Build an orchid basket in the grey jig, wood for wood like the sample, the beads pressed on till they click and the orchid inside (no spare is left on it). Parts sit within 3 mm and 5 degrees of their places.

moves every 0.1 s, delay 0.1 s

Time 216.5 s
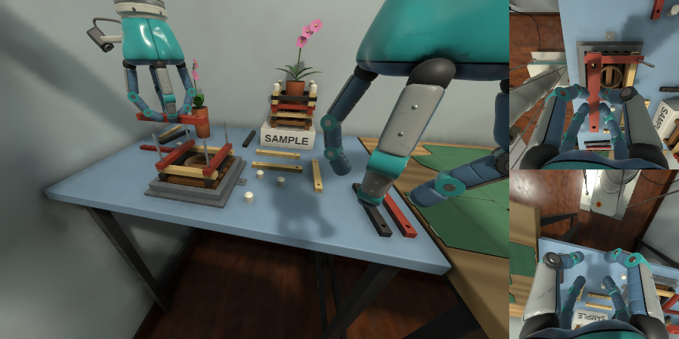C534 R529519279500600500425500566043t500472623i528500623m500529623r472500623e595437275 L465520325499600500444499583020t500517622i517500621m500483622r483500622e409428297 E512533

hold
hold
hold
L500501499
L500503499e502498500
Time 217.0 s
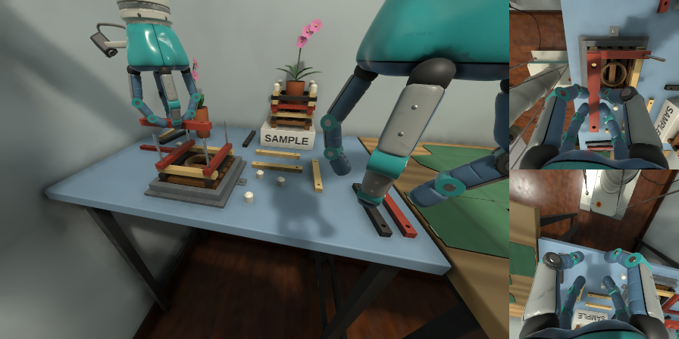C534 R529519279500600500425500566043t500472623i528500623m500529623r472500623e595437275 L466521323500600500444500583020t500517622i517500621m500483622r483500622e410428298 E512533

L499504498
L500504498
L500505499
L499504499i481499490m499520489r520499489
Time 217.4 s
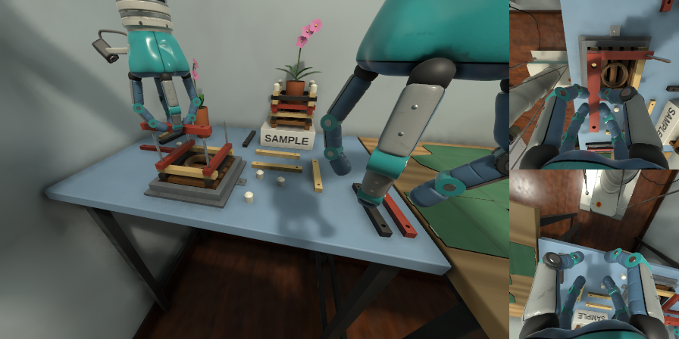C534 R529519279500600500425500566043t500472623i528500623m500529623r472500623e595437275 L466523322500600500444500583020t500517622i517500621m500483622r483500622e411428298 E512533

L499504499i481499490m499520489r520499489
L500504499i481499490m499520489r520499489
L500504500i481499490m499520489r520499489
L500503500i481499490m499520489r520499489
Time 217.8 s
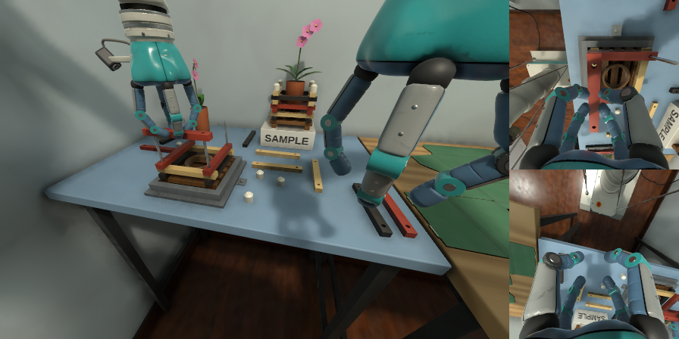C534 R529519279500600500425500566043t500472623i528500623m500529623r472500623e595437275 L466526322500600500445500583020t500517622i517500621m500483622r483500622e412429299 E512533

Lt500487493i481499490m499520489r520499489
Li481499490m499520489r520499489
Li481499490m499520489r520499489
Li481498490m499520489r520498489
L500499499i481498490m499520489r520498489
L500500499i481498490m499520489r520498489
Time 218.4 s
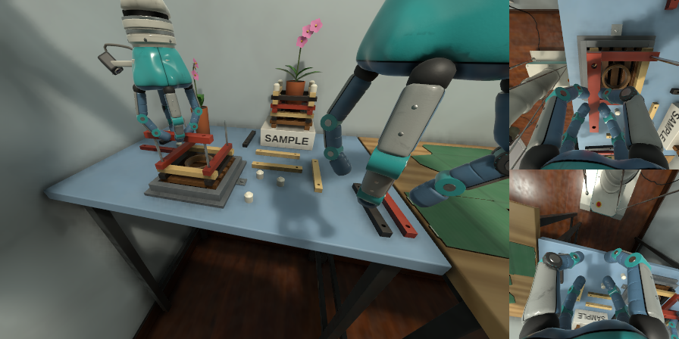C534 R529519279500600500425500566043t500472623i528500623m500529623r472500623e595437275 L466527322500600500444500583020t500517622i517500622m500483622r483500622e412430300 E512533

L499505499i481498490m499520490r520498489
L499514499i481498490m499520490r520498489
L500520500501500500500i481498490m499520489r520498489
L500522500i481498490m499520489r520498489
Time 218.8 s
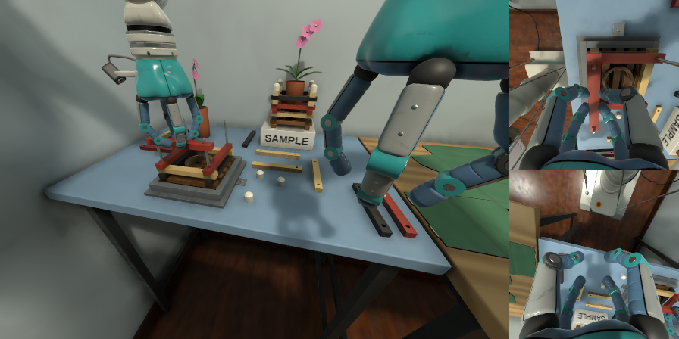C534 R529519279500600500425500566043t500472623i528500623m500529623r472500623e595437275 L466532322500600500444500583020t500517622i517500622m500483622r483500622e413432301 E512533

L500519500i481498490m499520489r520498489
L500513500i481498490m499520489r520498489
L500506500i481498490m498520489r520498489
Li481498490m498520489r520498489
